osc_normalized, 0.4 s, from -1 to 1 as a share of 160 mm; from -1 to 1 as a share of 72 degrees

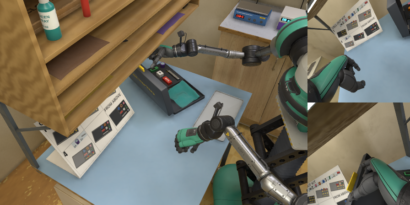R 655 -271 1066, 72 61 -33, 65 -76 0, 66, tips 15 -9 124, 15 102 125, 7 43 74, -10 40 66, -22 39 59. L 464 166 990, 0 0 -100, -98 19 0, 20, tips 15 -22 125, 15 -72 126, 6 -43 74, -10 -40 66, -22 -39 59. Base. Camera 536 775 1846, 6 -70 -71, -100 -8 0

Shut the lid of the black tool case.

[0.125, 0.105, -0.065, 0.000, 0.000, 0.000, -0.38, 0.000, 0.000, 0.000, 0.000, 0.000, 0.000, 0.000, 0.000, 0.000, 0.000, 0.000, 0.000, 0.000, 0.000, 0.000, 0.000, 0.003, 0.004, -0.001, 0.001, 0.009, 0.58, 0.000, 0.000, 0.000, 0.000, 0.000, 0.000, 0.000, 0.000, 0.000, 0.000, 0.000, 0.000, 0.000, 0.000, 0.000, 0.000, 0.000, 0.000]
